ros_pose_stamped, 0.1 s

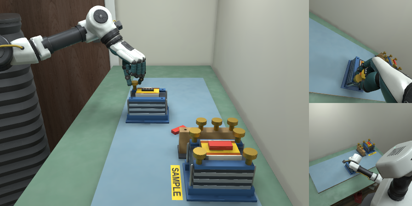R 441 -428 120, 0 0 -100, 70 -71 0, 4, tips 5 32 125, 27 58 126, 7 45 70, -10 42 62, -21 40 56. Base. Camera 128 -1157 398, 43 80 -41, 88 -47 -1
pose: {position: {x: 0.4409, y: -0.4284, z: 0.1204}, orientation: {x: -0.925, y: -0.381, z: 0.000, w: 0.000}}
gripper: {position: 0.0042}
thumb: {thumb_x: 0.0049, thumb_y: 0.0325, thumb_z: 0.1246}
index: {index_x: 0.0270, index_y: 0.0581, index_z: 0.1257}
middle: {middle_x: 0.0070, middle_y: 0.0453, middle_z: 0.0695}
ring: {ring_x: -0.0099, ring_y: 0.0419, ring_z: 0.0623}
little: {little_x: -0.0214, little_y: 0.0404, little_z: 0.0559}
base: {forward: 0.0000, left: 0.0000, turn_left: 0.000}

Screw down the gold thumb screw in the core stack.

pose: {position: {x: 0.4411, y: -0.4280, z: 0.1199}, orientation: {x: -0.925, y: -0.380, z: 0.001, w: 0.000}}
gripper: {position: 0.0003}
thumb: {thumb_x: 0.0094, thumb_y: 0.0430, thumb_z: 0.1221}
index: {index_x: 0.0235, index_y: 0.0481, index_z: 0.1217}
middle: {middle_x: 0.0070, middle_y: 0.0452, middle_z: 0.0686}
ring: {ring_x: -0.0099, ring_y: 0.0419, ring_z: 0.0620}
little: {little_x: -0.0217, little_y: 0.0405, little_z: 0.0555}
base: {forward: 0.0000, left: 0.0003, turn_left: 0.000}
